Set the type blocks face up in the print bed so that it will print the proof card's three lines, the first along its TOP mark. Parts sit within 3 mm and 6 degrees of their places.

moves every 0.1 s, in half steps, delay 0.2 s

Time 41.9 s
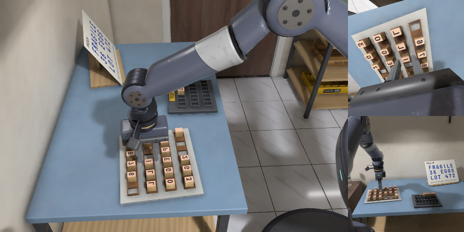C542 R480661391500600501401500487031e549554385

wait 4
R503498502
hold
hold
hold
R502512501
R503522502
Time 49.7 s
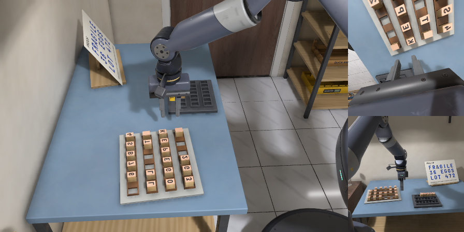C542 R493657424500600500400500492032e556547401

R474500397500496500500
R475504395
R475506400499496502500
R479508415
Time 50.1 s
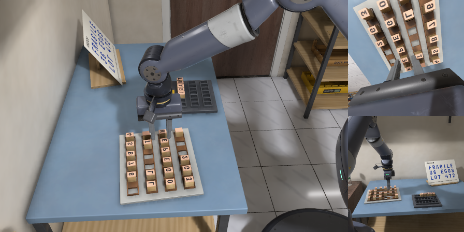C542 R488657404500600501401500490032e554547392

R484512432498498499500
R490514453
R496514473499498502500
R498506489
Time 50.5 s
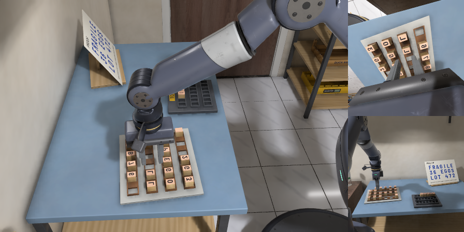C542 R482660384501600500401501488032e550552381

R501500498500500500500
R502498501
hold
hold
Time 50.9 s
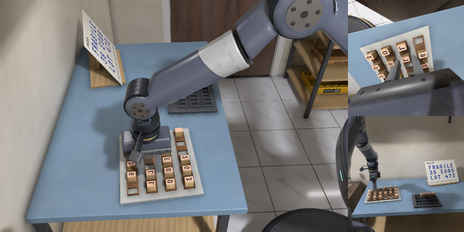C542 R482662382500600500401500487032e549553380

hold
hold
R503498502
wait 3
R502510501
R503522502
R503522502
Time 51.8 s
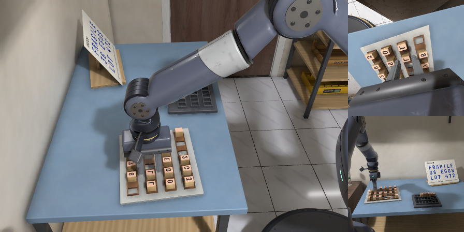C542 R482662382500600500401500487032e549553380

R503514502500500500483
R503508499
R503504499
hold
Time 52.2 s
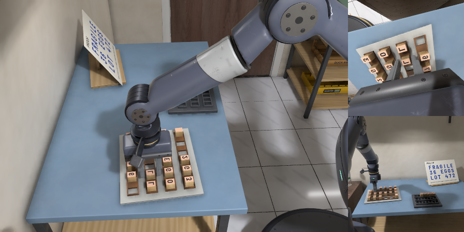C542 R482666382501600500401501487023e548555380

hold
R502488501
R502476501499500502490
R502464501
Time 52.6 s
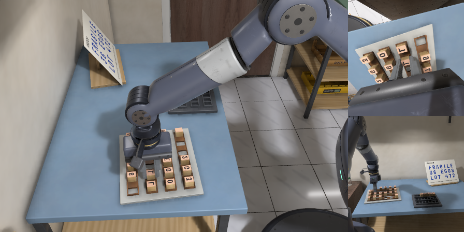C542 R482666382500600500401501487021e548555380

R502460504
R507468519
R513478539
R521484564500502500500
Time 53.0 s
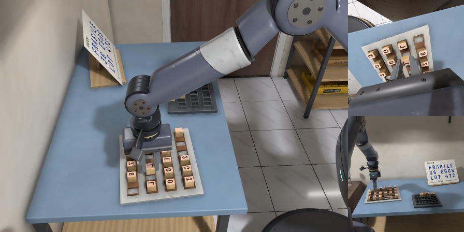C542 R482659382500600500401500487021e550551380

R524484580
R526488591500504500500
R529494595
R530496596501504498500
